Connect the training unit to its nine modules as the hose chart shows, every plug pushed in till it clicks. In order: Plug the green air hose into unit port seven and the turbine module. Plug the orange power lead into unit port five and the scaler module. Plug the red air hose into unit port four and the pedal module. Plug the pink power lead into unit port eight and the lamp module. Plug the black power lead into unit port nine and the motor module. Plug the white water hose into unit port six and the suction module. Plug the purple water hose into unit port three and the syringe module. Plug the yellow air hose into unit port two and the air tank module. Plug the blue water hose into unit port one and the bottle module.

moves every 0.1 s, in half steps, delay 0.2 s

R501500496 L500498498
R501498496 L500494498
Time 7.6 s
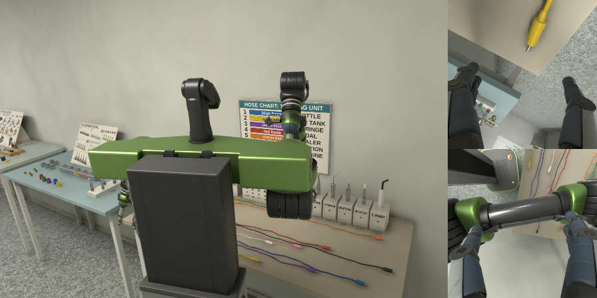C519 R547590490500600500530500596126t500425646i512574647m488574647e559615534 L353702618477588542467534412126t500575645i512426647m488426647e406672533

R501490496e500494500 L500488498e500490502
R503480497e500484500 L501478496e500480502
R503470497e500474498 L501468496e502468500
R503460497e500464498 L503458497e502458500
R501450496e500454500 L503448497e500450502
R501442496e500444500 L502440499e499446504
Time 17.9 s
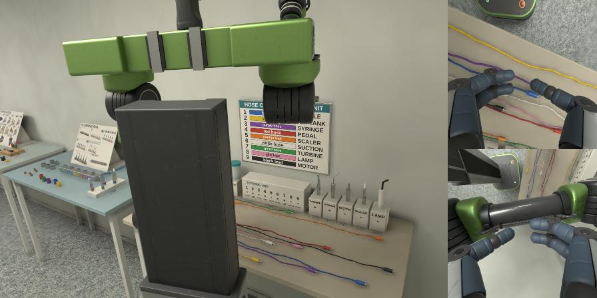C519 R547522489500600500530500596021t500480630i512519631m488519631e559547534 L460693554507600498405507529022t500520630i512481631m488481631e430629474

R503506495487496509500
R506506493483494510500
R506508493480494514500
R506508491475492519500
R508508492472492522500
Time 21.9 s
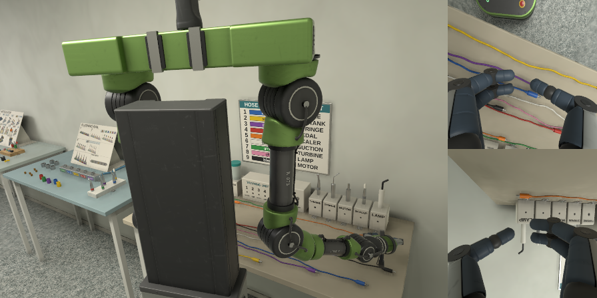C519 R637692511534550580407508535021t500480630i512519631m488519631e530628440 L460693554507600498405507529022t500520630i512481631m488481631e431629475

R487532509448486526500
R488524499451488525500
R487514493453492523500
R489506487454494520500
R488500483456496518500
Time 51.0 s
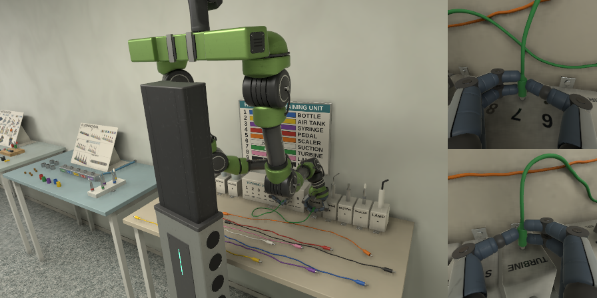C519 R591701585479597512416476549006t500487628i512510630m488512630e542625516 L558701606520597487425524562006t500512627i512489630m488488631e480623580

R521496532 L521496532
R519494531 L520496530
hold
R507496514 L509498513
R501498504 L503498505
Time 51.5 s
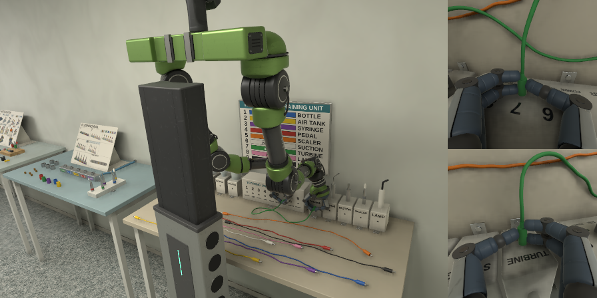C519 R592701586479597512416476549006t500487628i512510630m488512630e544624519 L559701608520597488425524562006t500512627i512489630m488488631e482622581

R498498500 L499498498
R495498495 L496500493
R495498497
R495498497
hold
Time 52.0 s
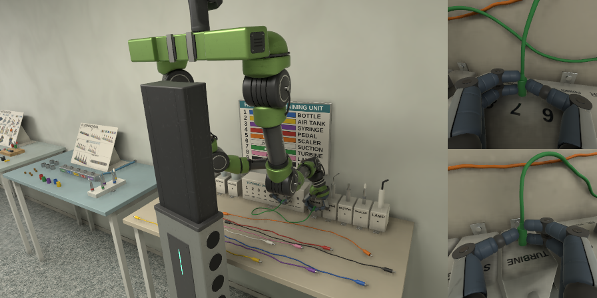C519 R592701586479597512416476549006t500487628i512510630m488512630e543625517 L559701608521597488425524562006t500512628i512489630m488488631e480623580

L497498497
hold
Ri500493496 Li500507496
R496498499t500505497i500496498m500496498 Lt500495497i500504497m500505496
Rt500498500i500503500m500502500 L497496497t500502500i500497499m500498498
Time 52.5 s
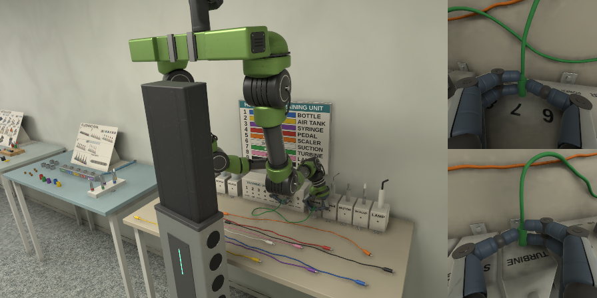C519 R592701586479597512416476549006t500487628i512510630m488512630e543625516 L559701608521597487425524561006t500512628i512489630m488489631e480623580

R492488492t500494502i500508501m500507501 L492488492t500507501i500493500m500493499
R488478483t500493502i500509501m500507501 L487478485t500507502i500492501m500493500
R492470467500508498500t500494501 L479470478500494500500t500506502i500494501
R499470452500516498500t500498500i500503500m500502500 L469470476500486500500t500502501
R515478438499528498500 L460480478500476500500i500499500
R528488429497536497500 L455490483498468500500
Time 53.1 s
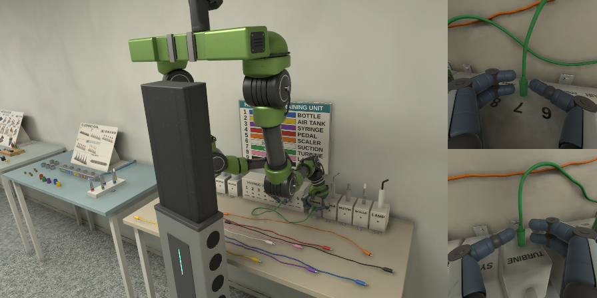C519 R591698583480597512417476550021t500480630i512518631m488518631e541626513 L558698606521597487425524561020t500519629i512482631m488482630e477624579

R535496424495540497500 L454496487498464501500
R537498425495542497500 L451500488498462501500
R538500423495544497500 L453500489500462500500
R538500423495544497500 L451500488500460500500
R538500421495544495500 L451500488499460496500
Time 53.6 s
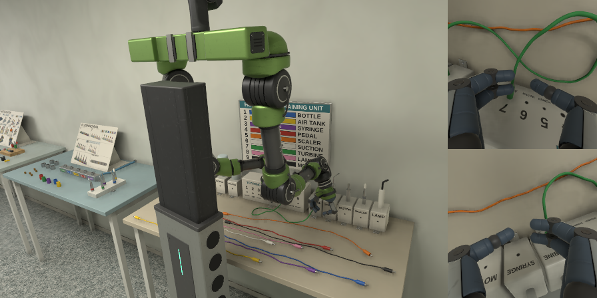C519 R597696568485598515432479570022t500480629i512519631m488519631e538628506 L548695602523597492412524542022t500520630i512481631m488481630e468627577

R538500423495544497500 L453500490498460493500
R538500423495544497500 L453500490498462491500
R538502423494544499500 L455500491498462493500
R538502423492544498500 L455500491498462493500
R538504423492544498500 L456500493498460493500
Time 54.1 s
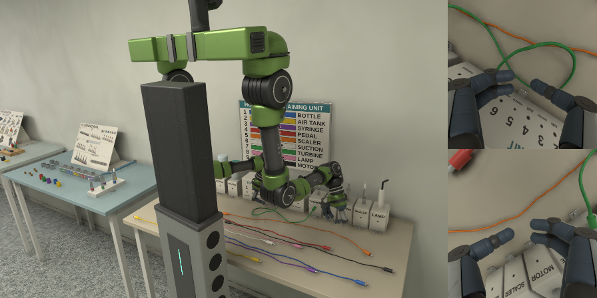C519 R607696550494599516462483591022t500480629i512519631m488519631e537628502 L537696600528596499405528510022t500520630i512481631m488481630e455628573

R538504423492544498500 L456500495499460496500
R538504423494544499500 L458500496500460498500
R539504423494542499500 L458502496500462500500
R538506423494542499500 L458502496500462500500
R537508425492544500500 L458502496498460500500
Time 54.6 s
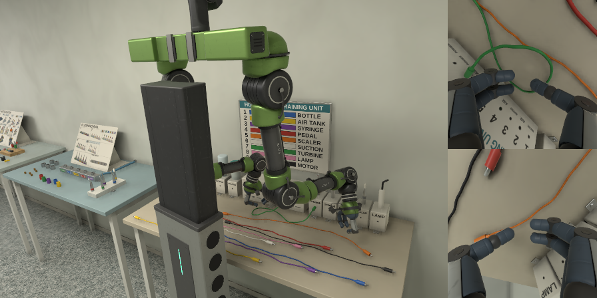C519 R615697532499599512495487599022t500480629i512519631m488519631e540628502 L528696599530595508407531481022t500520630i512481631m488481630e445628570

R537508425492544500500 L459500498498460500500
R539506423494544501500 L459502500498460500500
R539508423494544501500 L461502501498462501500
R539508423493544502500 L459502498497462503500
R538508423493544502500 L459500498497462503500
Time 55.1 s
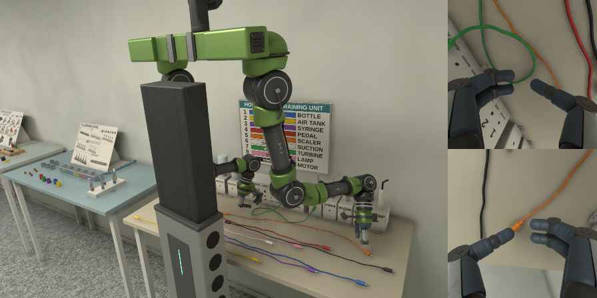C519 R623699517502600508525492597022t500480629i512519631m488519631e546627502 L520696599527595515416531456022t500520630i512481631m488481630e439628568

R538508423495544503500 L461500499497460503500
R537506425495542503500 L461502499495460503500
R536504429495540503500 L463502499495462505500
R535502432495540503500 L463500499495466505500
R532502438496536501500 L465500500497468503500
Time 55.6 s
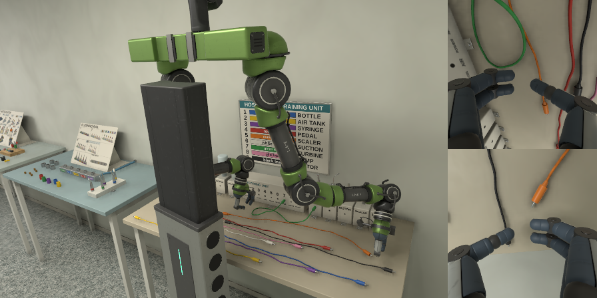C519 R632701500502600504556496583022t500480629i512519631m488519631e558624500 L511697599519596520432528432022t500520630i512481631m488481630e434627565

R528500443496532501500 L469500501498472500500
R521498456496524501500 L475500500500478500500
R514496468498518501500 L482500500500484500500
R504498483
L494500501
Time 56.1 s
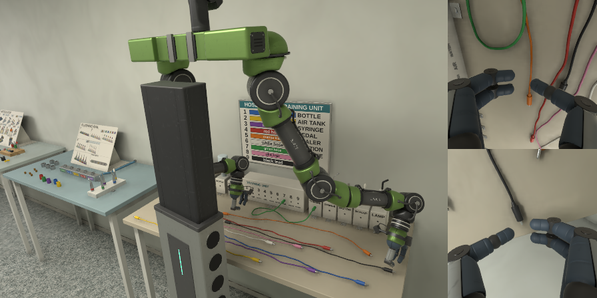C519 R640702486500600500576499565022t500480629i512519631m488519631e571619496 L504697599513597521450524417022t500520630i512481631m488481630e430626562

R499498498500502500500
hold
hold
hold
hold
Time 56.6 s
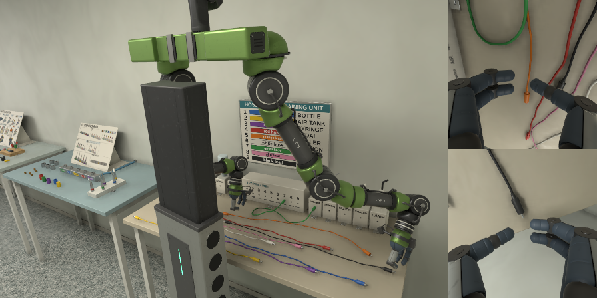C519 R641702484500600500579500562022t500480629i512519631m488519631e573618495 L503697599512597522453524415022t500520630i512481631m488481630e430626561

R496498501 L496500499
hold
L496500501
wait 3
B500501501
B499510508
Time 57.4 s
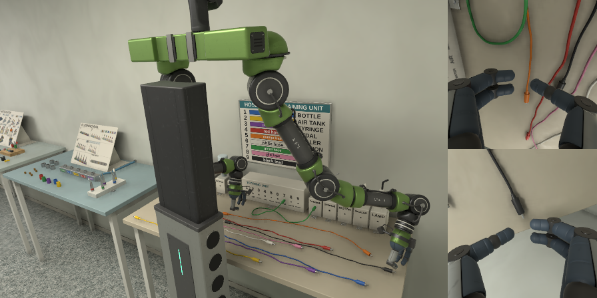C519 R641702484500600500579500562022t500480629i512519631m488519631e573618495 L503697599512597521453524415022t500520630i512481631m488481630e430626561

B496524518
B494535527
L486500507 B494536528
B496526520
hold
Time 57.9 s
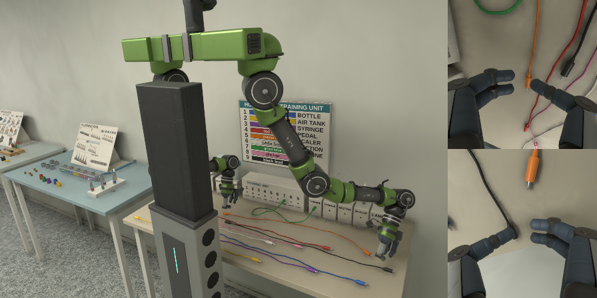C519 R634702500499600500575500566022t500480629i512519631m488519631e566618505 L489697606510597522458524413022t500520630i512481631m488481630e420626563

hold
hold
hold
hold
L484502506499498498500
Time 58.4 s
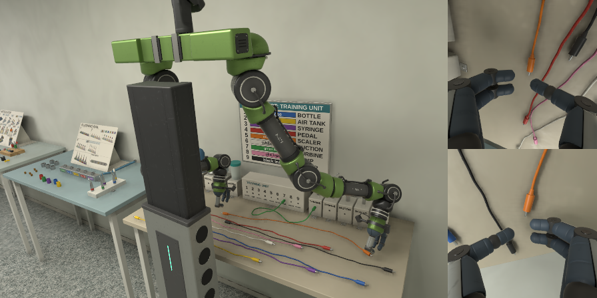C519 R631703506499600500573500568022t500480629i512519631m488519631e562618512 L484697608509597523460525412022t500520630i512481631m488481630e413626566

hold
hold
hold
hold
hold
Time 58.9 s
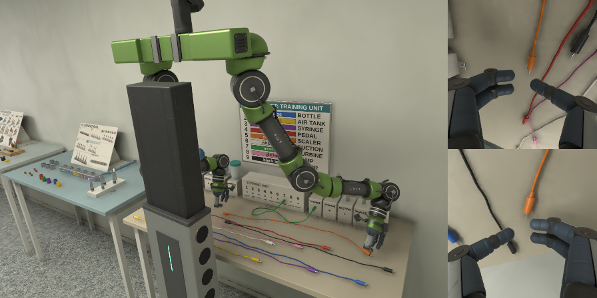C519 R629701507500600500573500568022t500480629i512519631m488519631e561618512 L482697610510597522461524411022t500520630i512481631m488481630e413626565

hold
R492500506500504500500 L498506500496500501500
R491502512500510500500 L500516498491502504500
R489508520500518500500 L508532494484502506500
R490512522500524500500 L515544491479502509500
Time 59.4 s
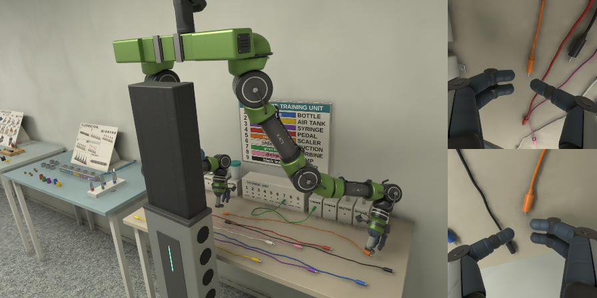C519 R630702507500600500574500567022t500480629i512519631m488519631e561618512 L483698609509597521460523411022t500520630i512481631m488481630e413626565

R489514526500528500500 L517550490479502509500
R489514528500528498500 L515546491479502509500
R487516528500528498500 L508540494484502506500
R486520525500524500500 L500532498488502505500
R489524518500518500500 L496524499491500502500
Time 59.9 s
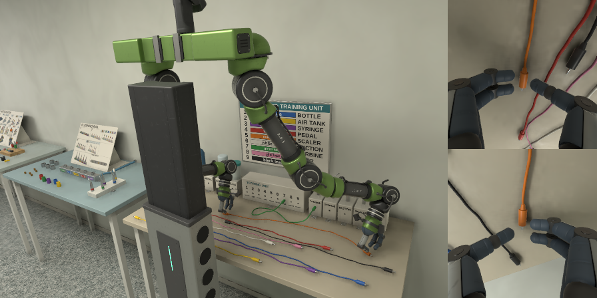C519 R628705512500600500585500552022t500480629i512519631m488519631e563617513 L487707607503600506458507410022t500520630i512481631m488481630e422628571

R493528511 L496516499493500502500
R497524503 L498510500
R498518501 L500506500498500501500
hold
hold
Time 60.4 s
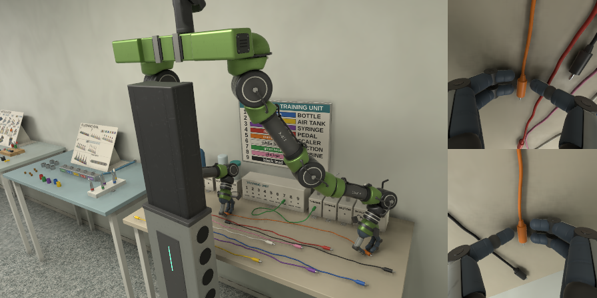C519 R627711516500600500590500543022t500480629i512519631m488519631e567615514 L487712606500600500457500410021t500519629i512481631m488481630e427628574

Lt500501501
R498500500 L498504500500500500500
hold
Rt500500501
L496502499t500502502
L496500501
Rt500499501 L496498501
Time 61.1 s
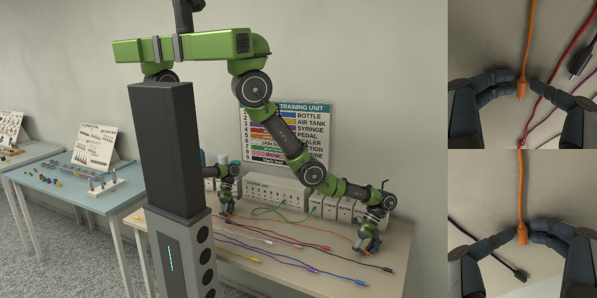C519 R626712516500600500590500543021t500481629i512519631m488519631e567615514 L487712606500600500457500410021t500519629i512481631m488481630e428628575

L494500501500500500500
hold
L494504499
hold
L496504499
hold
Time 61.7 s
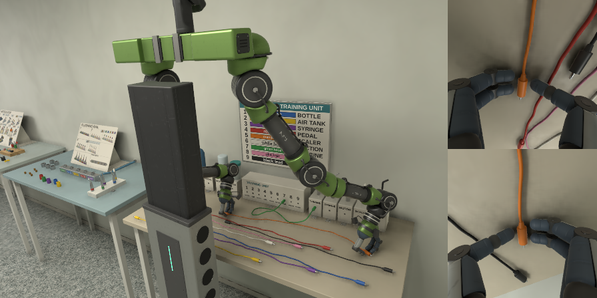C519 R627712516500600500590500543021t500480629i512519631m488519631e567615514 L486712607500600499457499410021t500520629i512481631m488481630e428628575

Lt500502502
Rt500499501
hold
Rt500504501i500496500m500495500 Lt500497501i500504500m500504500
Ri500495500 Lt500495500i500505500m500505500
Rt500505500i500495500m500495500 Lt500495500i500505500
Rt500505500i500495500m500495500 Lt500495500i500505500m500505500
Rt500505500i500495500m500495500 Lt500496500i500505500m500505500
Rt500499500i500495499m500499499 Lt500501501i500505500m500500501
Rt500501499i500499499m500498498 Lt500499500i500501499m500501499
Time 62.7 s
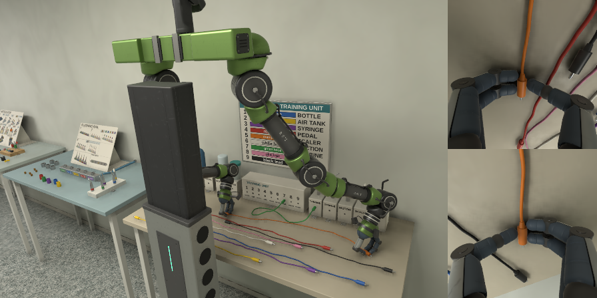C519 R626712515500600500590500543010t500486629i512513631m488513631e567615514 L486712606500600499457499410010t500514629i512487631m488486631e428628575

Rt500504497i500498498m500496497 Lt500497498i500502498m500503498
Rt500507496i500497497m500495497 Lt500494497i500503497m500505497
Ri500496498 Lt500494497i500504498
Rm500495498 Li500504498m500505498
R498494500 L498498500502500499500
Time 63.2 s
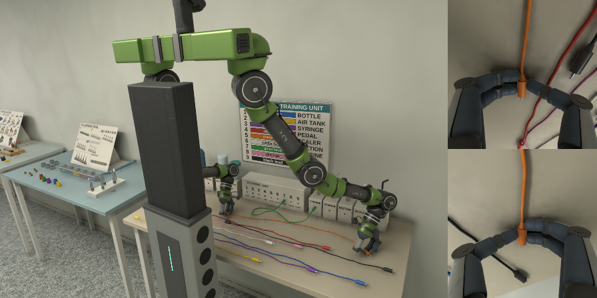C519 R627712516500600500590500543008t500487628i512512630m488512630e567615514 L486712607500600499457499410008t500513628i512489630m488487630e428628575

R498492501i500496498 L498496500
R496488501 L499490498502500499500
R493486502 L500486498505500497500
R491482504503500497500 L503482495507500496500
R486476507504500493500 L508478492510500494500
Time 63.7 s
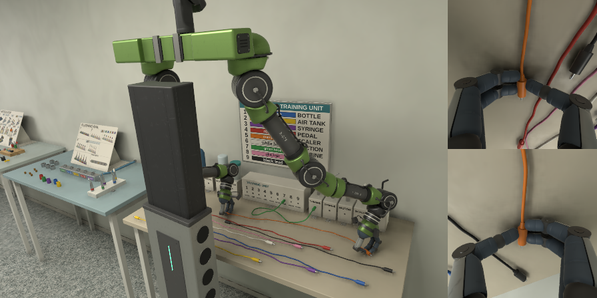C519 R627711516500600500590500543007t500487628i512512630m488512630e566616514 L486711606501600501457501410007t500512628i512489630m488487630e426628574

R478466513507498487500 L517468488512502495500
R473458518508494483500 L526460486514506493500
R480462522507482487500 L531464491515514491500
R493472521504472493500 L529474501513522491500
R505482520500464500500 L525484508512528493500
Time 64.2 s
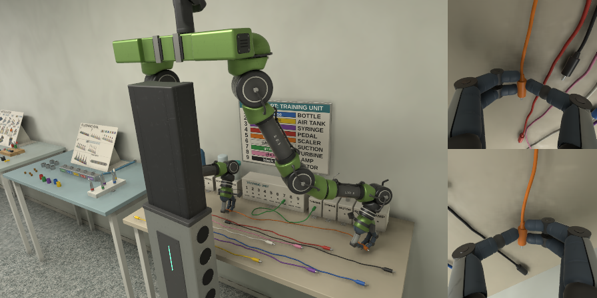C519 R623704519508600504589491545007t500487628i512512630m488512630e551622513 L491705604505599509456511411007t500512628i512489630m488487630e423628572

R510488517494462507500 L524488512510532494500
R515490516491462510500 L522490512508532494500
R515490516489462512500 L519490513508530494500
R513490515490462508500 L518490513508532494500
R512490517493460504500 L518490513508532494500
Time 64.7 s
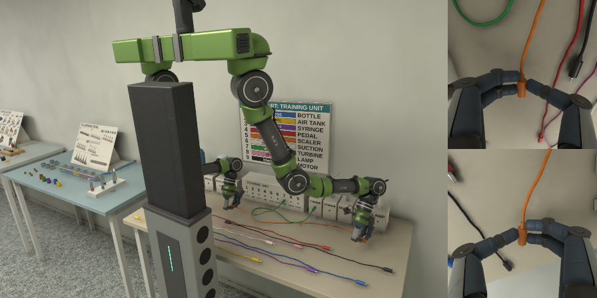C519 R625701523504600504574495568007t500487628i512512630m488512630e555621516 L497701607513598515438520424007t500512628i512489630m488487630e424628574

R510490517498460501500 L518492513506532493500
R512488517498460501500 L519492515506532493500
R515490516500460500500 L519492515503534495500
R515490516500458500500 L521490515503534495500
R515490516500458500500 L521490513503534497500
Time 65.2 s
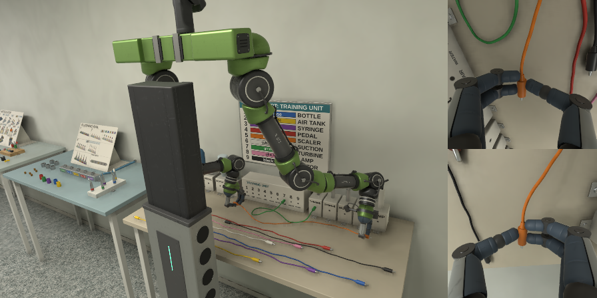C519 R628699526500600500550500587007t500487628i512512630m488512630e557619520 L501699610522596516423527443007t500512628i512489630m488487630e426628575

R513490515500458498500 L521490513502534499500
R512490517500460498500 L519490513502534500500
R512490517500460498500 L519490515500534500500
R514488518498460500500 L519490515500534500500
R514488518498458500500 L519492515500532500500
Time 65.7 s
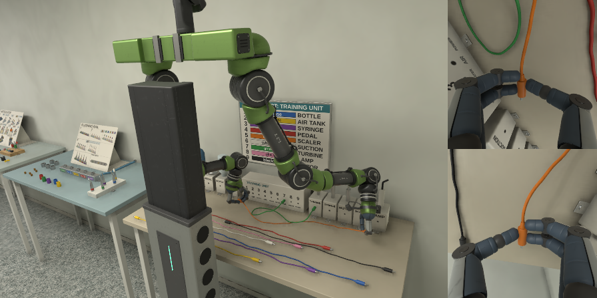C519 R632698530500600500523500597007t500487628i512512630m488512630e556620521 L506698613527596511412529463007t500512628i512489630m488487630e429629576

R512490517500458500500 L522492512500532500500
R511490515500458498500 L522492510500534500500
R506492516500460498500 L523492506501534502500
R504492516500460498500 L524494504501534502500
R500494516500460500500 L527494500501534504500
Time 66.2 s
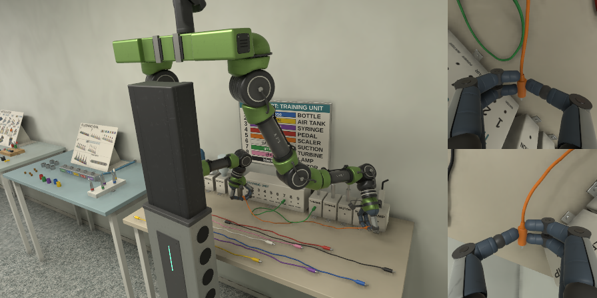C519 R635696534500600500491500600007t500487628i512512630m488512630e554620522 L511696615529596504405529487007t500512628i512489630m488487630e434629579

R498494516500458500500 L527496498501534506500
R496496516500458500500 L530496495500532508500
R492498515500458500500 L531498491502532509500
R488498514500460498500 L532498487502534509500
R486498515500460498500 L532498485503534511500
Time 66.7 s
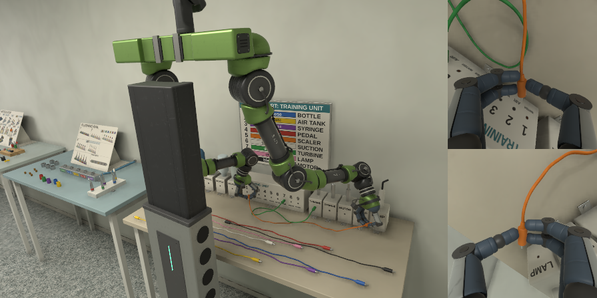C519 R636695538500600500457500590007t500487628i512512630m488512630e549622521 L519695615524597496404525514007t500512628i512489630m488487630e443628582

R482500514500458498500 L535500482503534513500
R480500516500458500500t500505498i500495497 L536500478505534514500
R478502515500458500500 L539502477506534516500
R478502515500460500500 L539502475510534517500
R477506517500462500500 L541504477510532517500
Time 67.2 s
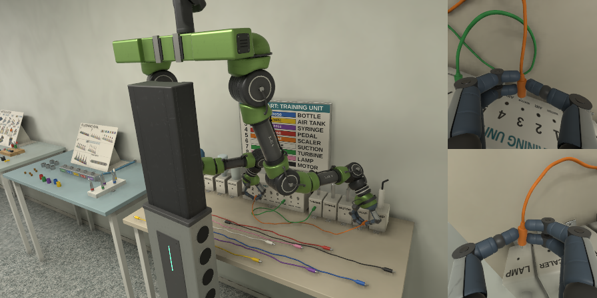C519 R633695541500600500433500574007t500487628i512512630m488512630e543625520 L526695612515599494409516537007t500512628i512489630m488487630e451626584

R482508522500464498500 L542508481509530515500
R494516532500470498500 L541516502506524510500
R508522541500480498500 L540524520505516505500
R515524541502488500500 L532524528
R515518532 L522520528502504500500
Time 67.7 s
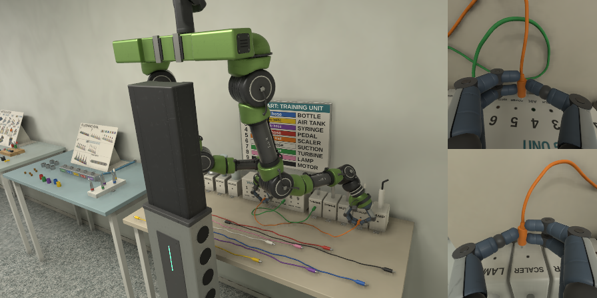C519 R630697545501600499415501552007t500487628i512511630m488512630e538626518 L535697608502600498419502559007t500512628i512489630m488487630e465622583

R508510516 L510512517
R502502507
hold
hold
hold
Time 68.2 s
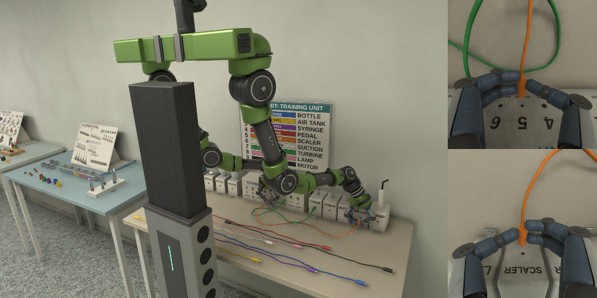C519 R633701552500600500412500548007t500487628i512511630m488512630e542625521 L540702613500600499422501562007t500512628i512489630m488487630e473619586

hold
R503500511500498500500t500506497m500494497 L503498511501498502500t500493497i500505498m500506497
R510500519500494500500t500509495i500493497m500492496 L508496518t500491495i500507496m500508496
R511498521 L509496521
R512496519t500510494 L508498518t500491495i500508496
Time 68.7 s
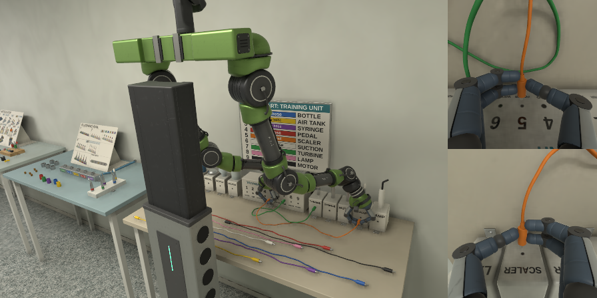C519 R633701553500600500412500547007t500487628i512511630m488512630e543624522 L540701614500600500421500562007t500512628i512489630m488487630e474618586

R507496514m500492496 L505498514
R507496514 L505496512
R508496516i500492496 L508496516m500509496
R513496522 L511496521
R516496527 L516496527
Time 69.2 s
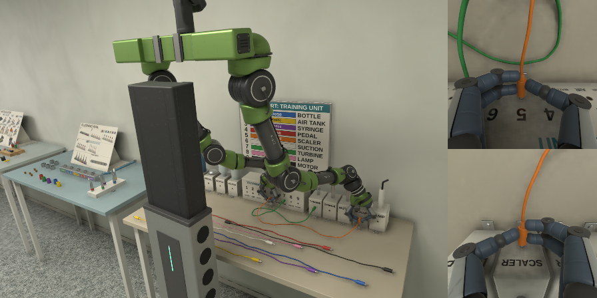C519 R635701556500600500411500545006t500488628i512512630m488512630e547623524 L542701617499600500421499561006t500511628i512489630m488487631e477616588

R519494531 L519496531
R519492531 L520496530
R513496524 L513496522
R507496514 L507498512
R503498505 L501498502
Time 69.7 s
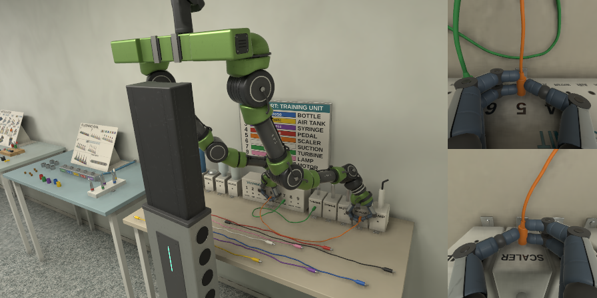C519 R637701557500600500411500546006t500488628i512512630m488512630e549621526 L544701619499600500421499562006t500511627i512488631m488487631e481614590

R498498500 L497500497
R495498497 L494500492
R495498497
hold
Lt500493496i500508496m500508496
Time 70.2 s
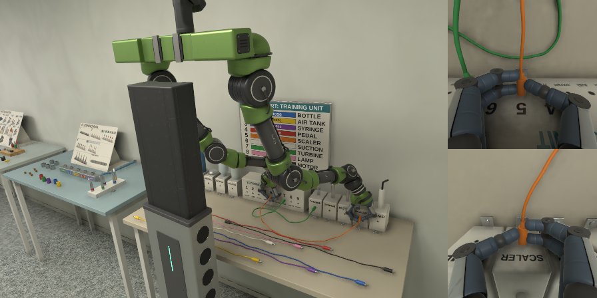C519 R636701557500600500411500545006t500488628i512512630m488512630e547622525 L543701619500600501421499562006t500510627i512488631m488487631e478616589

Lt500494497i500507496m500507496
Lt500493496m500508496
Rt500509495 Li500508496
Rt500505497i500496497m500495497 L494498499t500496498i500504497m500505497
Rt500498500i500502499m500502499 Lt500504501i500498499m500499499
R491488494t500493501i500507500m500507500 L490488491499500498500t500508502i500493500m500495500
R485476484500502500500t500492501i500507500m500507500 L484478482495500495500t500509502i500493500m500494500
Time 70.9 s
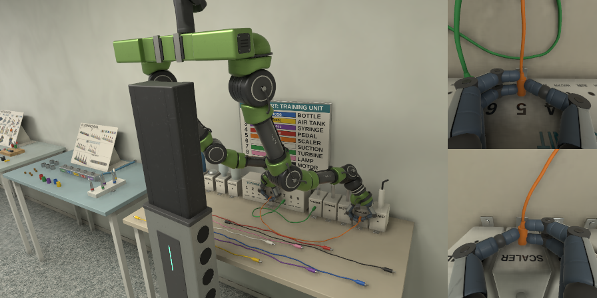C519 R636701557500600500411500545007t500488628i512512630m488512630e547623524 L543701618500600500421499561006t500511628i512488631m488487631e478616588

R476468473500508500500t500494502i500506501 L470470480496494493500m500495500
R465468465500518500500i500502501 L455470483495490495500t500503500m500498500
R456478462500530502500 L438480493497482495500
R452488461501538502500t500501500 L427490503497476495500
R449494463501542502500 L422496508496472493500
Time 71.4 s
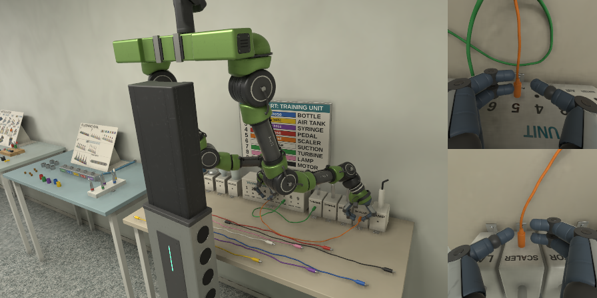C519 R632696552500600501414500551022t500480630i512519631m488519630e542625521 L538696615503600498419504558022t500520630i512481631m488481631e470620586

R448498460501544502500 L421498510494472490500
R446498460501546502500 L421500511495472488500
R444500459501546502500 L421500511495472488500
R446500460501546502500 L421500511495472488500
R446500460501546502500 L422498514497472489500
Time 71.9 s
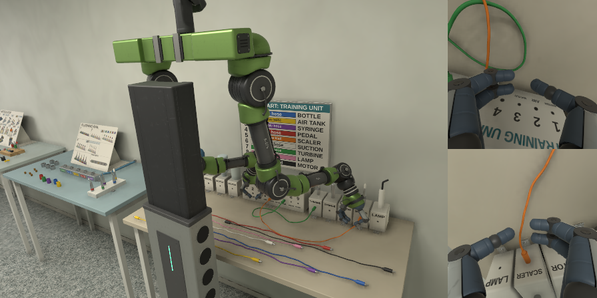C519 R620696543499600503439497579021t500480630i512519631m488519630e533627516 L520695617512599495408513538022t500520629i512481631m488481631e449627584

R446500460501546502500 L424500516498472491500
R446500460501546502500 L426500517498472493500
R448502460501546502500 L427500519499472496500
R448504460501546502500 L429500522499472496500
R446506460502546500500 L430500524500472498500
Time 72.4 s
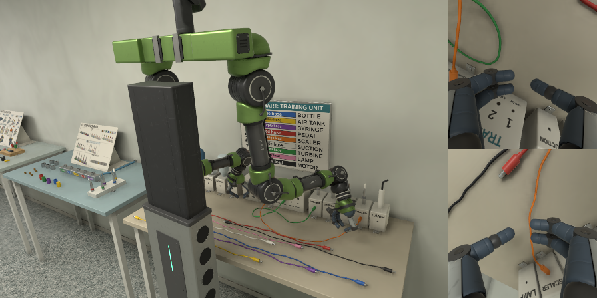C519 R609696535499600505467495594021t500480630i512519631m488519630e527628513 L505695621519598496404519519022t500520629i512481631m488481631e436628580

R446506460502546500500 L432500526500472498500
R446506460502546500500 L434500527500472500500
R446506460502544500500 L435502529500472500500
R448506460502544500500 L437502530502472500500
R448508460502546500500 L437502532502472500500
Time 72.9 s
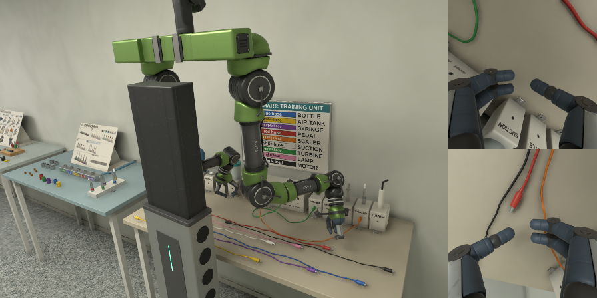C519 R596697525501600507505493600021t500480630i512519631m488519630e517629508 L489696627521598500402521495022t500520629i512481631m488481631e427628574

R446508460502546500500 L438502534501472502500
R446508460502546500500 L438502534500472502500
R446508460502546500500 L438500534500472502500
R446508460502546499500 L438500534502472500500
R448508460502544499500 L438500534502472500500
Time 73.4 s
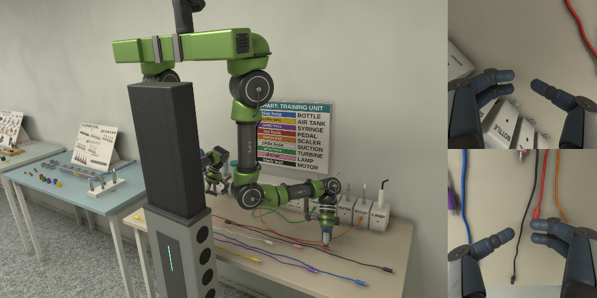C519 R585699517504600508540492591021t500480630i512519631m488519630e508628506 L475696635520598505406521474022t500520629i512481631m488481631e426628571

R446508460502544499500 L439500532502472500500
R448508460502544499500 L441500531502474500500
R451506463502542499500 L445500530502474499500
R457504467502538499500 L450500529503476497500
R460502472500534500500 L455500526503480497500
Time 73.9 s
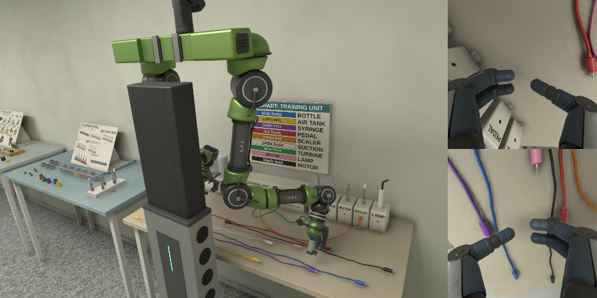C519 R574701508508599508568489573021t500480630i512519631m488519630e497626506 L462696643519598510413522456022t500520629i512481631m488481631e427628569

R468500478500526500500 L464500520502484499500
R478500482500518500500 L474500512502488500500
R488500489500510500500 L486498507
L493498502
R498500500500502500500
